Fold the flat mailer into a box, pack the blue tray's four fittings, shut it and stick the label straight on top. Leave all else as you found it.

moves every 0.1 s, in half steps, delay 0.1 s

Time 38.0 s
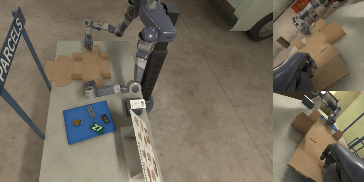C553 R434774563505597475518475405028t516517607i516577607m506543574r490540566l479539559e498735595 L457774447495597524518525405029t516483607i516423608m507456574r490460566l478461559e534728425

R508448476508500502500 L496446527492500498500
R509446470508500502500 L496446534492500498500
R509444463508500502500 L495444539492500498500e491490489
R509444456508500502500t499500500 L493444545492500498500t500499500e485486488
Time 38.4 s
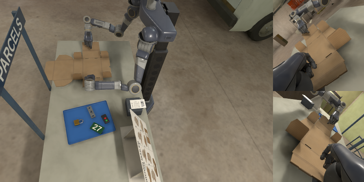C553 R435763557504598481519481404028t516517607i516577607m506543574r490540566l479539559e498736595 L456763452496598518519519404029t516484607i516423608m507456574r490460566l478461559e534727424

R512444449508500502500 L490444551492500498500
R515448442 L490448559
R515456438 L489456564
R515466438t500501499 L489466564t499499499
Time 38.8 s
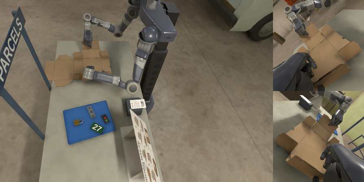C553 R438751546502599486519486403029t516516607i516577607m506543574r490540566l479539559e496735593 L454751464498599514519514403029t516483607i516423608m507456574r490460566l478461559e530725422

R512474445 L491474556
R506488480500500500500 L497488521
R499500520 L505500482
R490512559 L513512444e522496486
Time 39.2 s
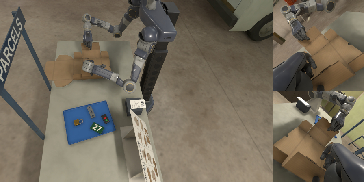C553 R439747538503599487519486403028t516517606i516577607m506543574r490540566l479539559e493734590 L452747471497599513519514403028t516483606i516423608m507456574r490460566l478461559e525724424

R486518581 L520518420e529494481
R484516589 L521514410
R485502586t500499500e494480547 L519502416t501501500
R488472563e484468560 L513472439
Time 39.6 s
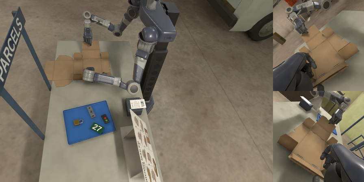C553 R436751555503599486519486403028t516518606i516577607m506543574r490540566l479539559e495734594 L455750454497599514519514403028t515482606i516423608m507456574r490460566l478461559e531723421

R495448537e478464555 L507446467
R500458514e484476530 L504458488
Re492490510
hold
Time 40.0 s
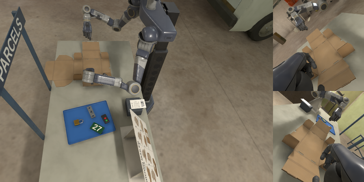C553 R434743562503599486519486403028t516517607i516577607m506543574r490540566l479539559e492728605 L457743448497599514519514403029t516483606i516423608m507456574r490460566l478461559e531719417

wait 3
L503498501t500501501i500499502
Lt501505508i499494510
Lt502513515i498483516
Lt498523516i499478514
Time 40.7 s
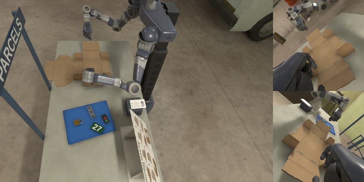C553 R434743562503599486519486403028t516517607i516577607m506543574r490540566l479539559e492728605 L457743448497599514519514403031t517484608i516421611m507456574r490460566l478461559e531719416

Lt498523509i501482507
Lt499516502
Lt500507499i501495499
Lt500503499
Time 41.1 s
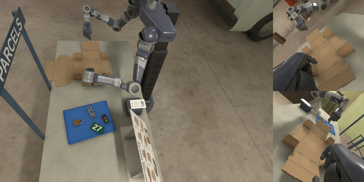C553 R434743562503599486519486403028t516517607i516577607m506543574r490540566l479539559e492728605 L457743448497599514519514403068t516509624i515397625m507456574r490460566l478461559e531719416

hold
Lt499501500
Rt501499502i500501503
Rt502495509i499508511
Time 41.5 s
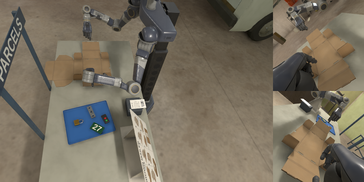C553 R434743562503599486519486403028t516517607i516577607m506543574r490540566l479539559e492728605 L457743448497599514519514403072t516512623i516394624m507456574r490460566l478461559e531719416

Rt502486515i498519516
Rt499477515i499524513
Rt497477508i501519505
Rt500484501i501509500
